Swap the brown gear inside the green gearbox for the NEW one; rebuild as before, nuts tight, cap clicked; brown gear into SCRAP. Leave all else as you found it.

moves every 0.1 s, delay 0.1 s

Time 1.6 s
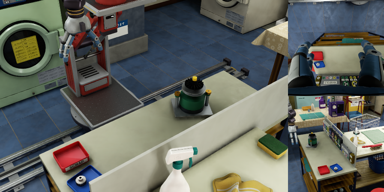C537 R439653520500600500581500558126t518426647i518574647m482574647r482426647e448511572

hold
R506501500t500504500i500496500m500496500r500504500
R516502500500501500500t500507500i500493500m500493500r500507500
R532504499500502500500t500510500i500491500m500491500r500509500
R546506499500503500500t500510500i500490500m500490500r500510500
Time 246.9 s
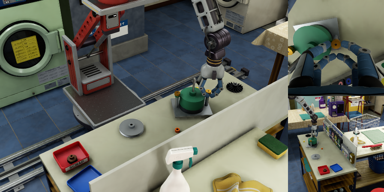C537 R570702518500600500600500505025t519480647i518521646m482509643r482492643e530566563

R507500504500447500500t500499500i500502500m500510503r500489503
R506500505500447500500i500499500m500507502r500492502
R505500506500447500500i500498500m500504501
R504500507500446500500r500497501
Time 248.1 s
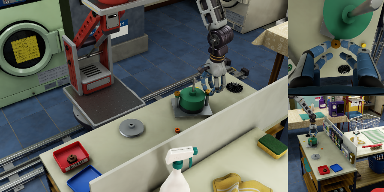C537 R574702525500600500451500587023t519481647i518519647m482517646r482484646e533565567

R502500492500551500500t500515494i500483493m500485493r500515493
R500500491500553500500t500516494i500481492m500485493r500515493
R498500492500554500500m500490496r500510496
R497500493501554500500i500480492
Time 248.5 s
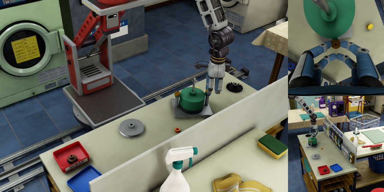C537 R574702521500600500517500599019t518482646i518518646m482507642r482494642e533566566

R496500494501553500500
R494500494500553501500
R493500496500554501500
R493500497500554500500t500511496i500485494m500494498r500506498
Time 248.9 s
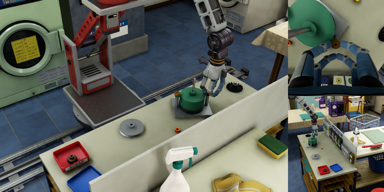C537 R572702519500600500582500558019t518482646i518518646m482506642r482494642e532567564

R492500498500553500500t500504499i500495498m500498499r500502499
R492500500500549500500t500499500i500501500m500501500r500499500
R495500500500531500500
R499500500500508500500t500499500m500501500r500499500
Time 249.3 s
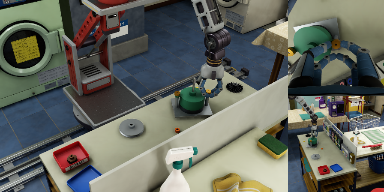C537 R569702518500600500599500485022t518482647i518519647m482507642r482494643e530566563

R504500500500480500500t500499500i500501500m500501500
R507500500500458500500t500497500i500503500m500503500r500497500
R508500501500448500500t500495500i500504500m500504500r500496500
R508500502500447500500i500502500m500503500
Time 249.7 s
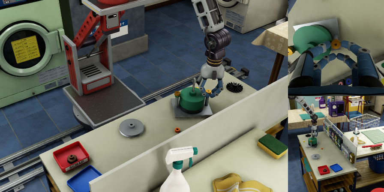C537 R570702518500600500600500506026t518479647i518521647m482509643r482492643e530566563

R507500504500447500500t500499500m500508502r500491502
R506500505500446500500t500501500m500509503r500490503
R505500506500446499500m500509503r500491503
R504500507500447499500m500506502r500494502
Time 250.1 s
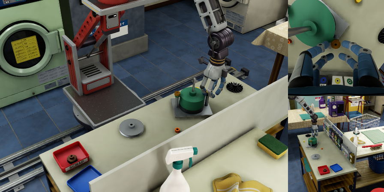C537 R573702519500600500566500575031t518476647i518523647m482516644r482484644e532567564

R502500508500447500500
R501500508499447500500t500502500i500498500m500500501r500500501
R499500508500447500500t500506500i500495500m500496501r500504501
R498500508500450500500i500495500
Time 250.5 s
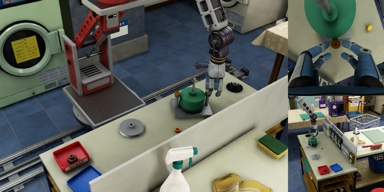C537 R574702523500600500494500600029t518477647i518523647m482522646r482478646e533566566

R499500504500469500500t500505500i500495500m500495500r500506500
R500500501500493500500t500502500i500497500m500498500r500502500
R501500497500520500500t500506497i500492497m500492497r500508497
R502500494500542500500t500511495i500484494m500486494r500514494
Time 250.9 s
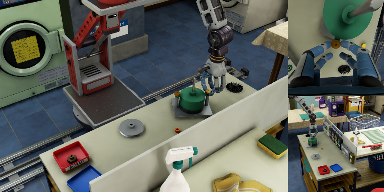C537 R574702524500600500451500587022t518481647i518519647m482517647r482484647e533565567

R501500492500552500500t500515494i500480491m500482492r500518492
R500500492500553500500m500488494
R498500492500553500500t500515494i500479491m500491496
R497500492500554500500
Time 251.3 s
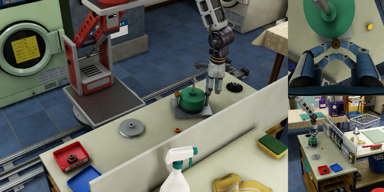C537 R574702522500600500517500599019t518482646i518518646m482506642r482494642e533566565

R496499493500554500500
R494499494500553500500
R493500496500553500500
R493500497501553500500t500511496i500484494m500494497r500507497
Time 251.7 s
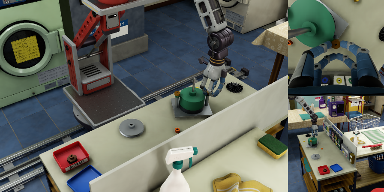C537 R572702519500600500582500557019t518482646i518518646m482506642r482494642e532567564

R492499498501554500500t500504499i500495498m500498499r500502499
R492499500500550500500t500499500i500501500m500501500r500499500
R495500500500531500500
R499500500500512500500t500499500m500501500r500499500
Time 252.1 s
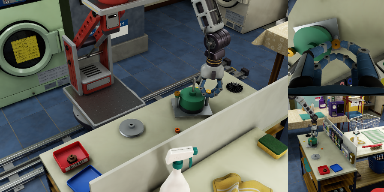C537 R569702518500600500599500484022t518481647i518519647m482507643r482494643e530566563

R500500500i500500499r500499500
Rt500497500i500503500m500503500r500497500
Rt500496499i500504500m500504500r500496500
Rm500504500r500496500
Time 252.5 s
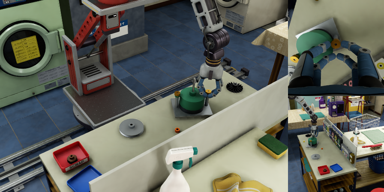C537 R569702518500600500596500474026t518479647i518521646m482509643r482491643e530566563

Rt500499500i500501500m500508502r500491502
Rm500509503r500490503
R500500500500499500500m500509503r500491503
R501500500500495500500m500506502r500494502
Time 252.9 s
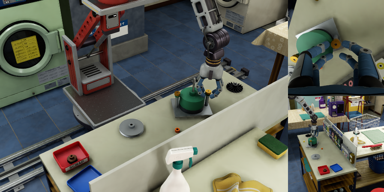C537 R569702518500600500597500474030t518477647i518523646m482518645r482482645e530566563

R504500500500477500500
R506500500500458500500m500502501
R507500501500449500500
R508500502500447500500
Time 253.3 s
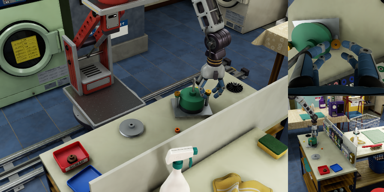C537 R571702518500600500599500516030t518477647i518523646m482522646r482478646e530566563

R508500504500447500500
R506500505500447500500
R505500506500447500500
R504500507500446500500
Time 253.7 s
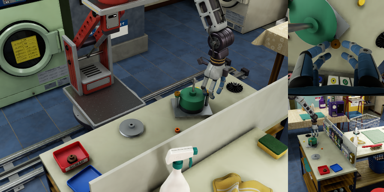C537 R574702520500600501559500581030t518477647i518523646m482523647r482478646e532567564

R502500508500446500500
R501500508500447499500t500502500i500499500m500498500r500501500
R500500508500447499500t500505500i500495500m500495500r500505500
R498500507499450500500m500495500
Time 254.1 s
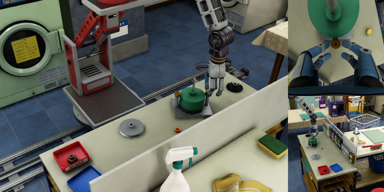C537 R574702523500600501484499599029t518478647i518522646m482522647r482478646e533566566

R498500505499469500500t500505500i500495500m500495500r500505500
R500500501500493500500t501500500i500499500m500495500r500505500
R501500497501521500500t500505498i500493498m500493498r500506498
R502500494500542500500t500510496i500485495m500487495r500512495
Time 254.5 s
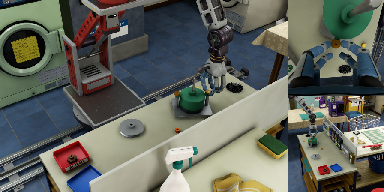C537 R574702524500600500454500589023t519480647i518519647m482516647r482485646e534565567

R501500492500552500500t500515494i500480492m500483492r500516492
R500500492500553500500i500481492m500488494r500512494
R498500492500553500500t500516494i500480492m500491496r500509496
R497500492500553500500t500515495
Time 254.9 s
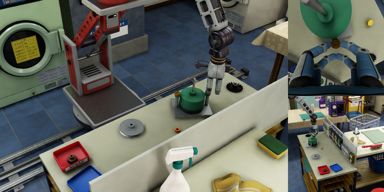C537 R574702521500600500526500596019t518482646i518517646m482506642r482494642e533566566

R495500493501554500500
R494499495501554500500
R493500496500553501500
R492500497500553501500t500511496i500485494m500494497r500506498
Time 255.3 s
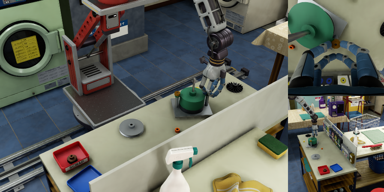C537 R572702518500600500587500549019t518482647i518518646m482505643r482494642e531567564

R492500499500554500500t500504498i500495498m500498499r500502499
R492500500500550500500t500499500i500500501m500501500r500500499
R496500500500531500500i500501500r500499500
R499500500500507500500t500499500m500501500
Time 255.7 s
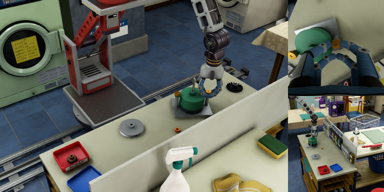C537 R569702518500600500597500476023t518481647i518520647m482507643r482493642e530566563

R503500500500479500500t500499500r500499500
R507500500500458500500t500497500i500503500m500503500r500497500
R508500501500449500500t500496500i500505500m500509502r500491502
R508500503500447500500m500512503r500489503
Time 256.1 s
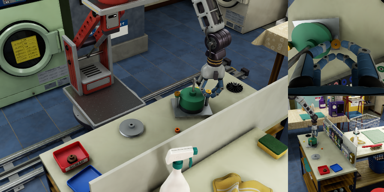C537 R571702518500600500599500515027t518478647i518521647m482509643r482491643e530566563

R507500504500446500500t500499500i500501500m500511503r500490503
R506500505500446500500m500507502r500493502
R505500506500447499500m500504501
R504500507500447499500r500497501
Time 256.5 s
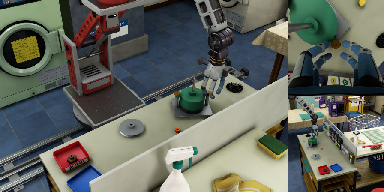C537 R573702520500600500558500581031t518476647i518524647m482521646r482479646e532567564

R502500508500447500500m500502500
R501500508499447500500t500503499i500498499m500499500r500501500
R500500508500446500500t500506500i500494500m500495500r500505500
R498500507500450500500i500495500m500495500
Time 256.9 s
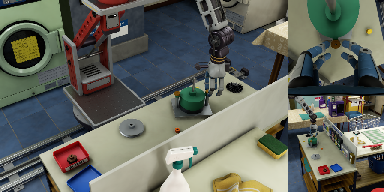C537 R574702523500600500484500599028t518478647i518522646m482522646r482478646e533566566

R498500504500469500500t500505500i500495500m500495500r500505500
R499499502500488500500t500500499i500499500m500496500r500505500
R500500500500498500500t500506498i500492498m500494498r500506498
R500500500t500512496i500485494m500488495r500512495
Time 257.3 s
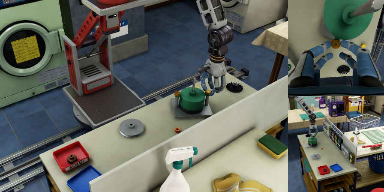C537 R574702525500600500448500585023t518480647i518519647m482516646r482485646e533565567

R500500500500501500500t500517493i500477490m500481491r500518491
R501500500500505500500t500522489i500469484m500477487r500523487
R501500498500512500500t500523489i500469484r500518490
R501499496500525500500t500524489i500468484m500481490r500519490
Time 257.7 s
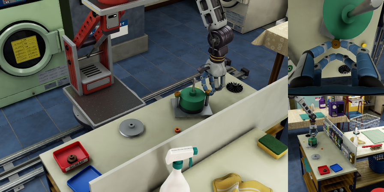C537 R574702524500600500453500588019t518483646i518517646m482505642r482495642e534565567

R502499495500537500500
R501500494500543500500
R500499494500544500500
R499499494500544500500
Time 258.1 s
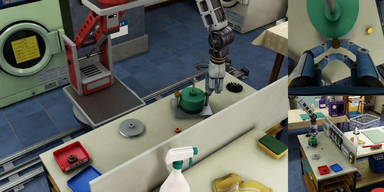C537 R574702522500600500505500600018t518483646i518518646m482505642r482495642e533566566

R498500494500544500500
R497499494500545500500
R496499495501545500500
R495499495501544500500
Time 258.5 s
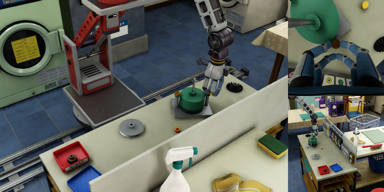C537 R573702519500600500565500576018t518483646i518517646m482505642r482495642e532567565

R495499496500542500500
R496499498500533501500
R497499499500522500500
R501500500500493500500
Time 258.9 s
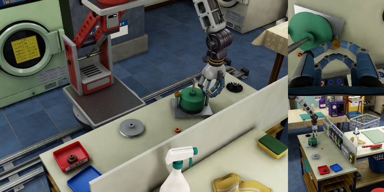C537 R571702518500600500594500533018t517483646i518517646m482505642r482495642e531567564

hold
R501500500500493500500i500467483
hold
hold
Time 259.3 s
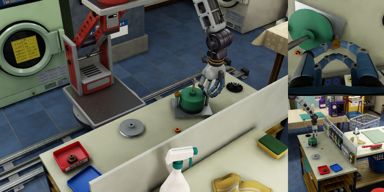C537 R572702518500600500590500543018t518483646i518518646m482505642r482495642e531567564

R500499500500505500500t501525488i499464480m500479487r500521487
R499499500500511500500t501526487i499462479m500477486r500523486
R498499500500516500500i499462478m500477485r500524485
R498499499500519500500t500527486
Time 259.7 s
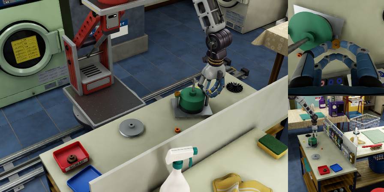C537 R571702518500600500594500533018t518483646i518518646m482505642r482495642e531567564

R498499499500521500500
R498499500501521500500
R498499500501516500500
R501500500500497500500
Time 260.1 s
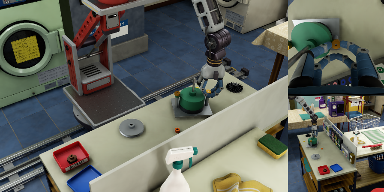C537 R570702518500600500600500505018t517483646i518518646m482505642r482495642e530566563

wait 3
R500500500
Rt501521491i499470486m500482490r500518490
Rt500507497i500489496m500493497r500507497
Rt500499500i500500501m500500501r500500501
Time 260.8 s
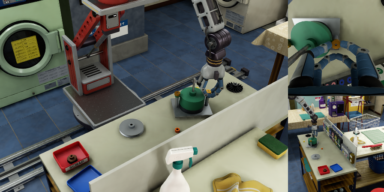C537 R570702518500600500599500512019t517483646i518518646m482505642r482495642e531566563

Ri500501500m500501500r500499500
hold
Rt500500499i500500499m500500499r500500499
Rt500498499i500502499m500502499r500498499
Rt501493500i500506500m500510502r500490502
Rt501493500i500507500m500513503r500487503
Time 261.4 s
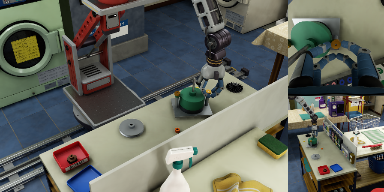C537 R570702518500600500599500511025t517479646i518521646m482508642r482492642e531566563

Rt501497500i500504500m500513503r500488503
R500498500t501501500i500501500m500509502r500492502
R500490500i500499500r500495501
R499482499t500500501m500500501r500499501
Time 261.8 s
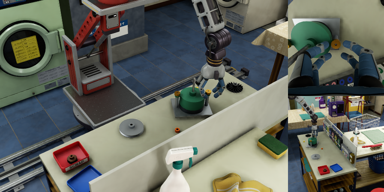C537 R570702518500600500599500511034t518475646i518526646m482522646r482478646e530566563

R493478492500498500500t500503500i500496500
R484479484500497500500t500506499i500491498m500491498r500509498
R473490472500495500500t500501500i500499500m500499500r500501500
R466502463500493500500t500502500i500497500m500497500r500503500
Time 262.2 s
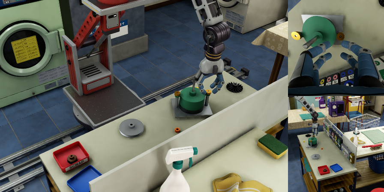C537 R566693513500600500599500514024t518480646i518520646m482518646r482481646e527560563

R462514459500493500500t500499501i500502501m500504501r500496501
R462519459500493500500
R463524460500493500500
R465527461499493500500r500499500
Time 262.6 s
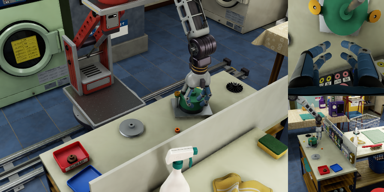C537 R550699496500600501597499525026t518479647i518521646m482521646r482479646e517566553

R468529465499494500500
R473530471499495501500
R482526480499496501500
R490519489
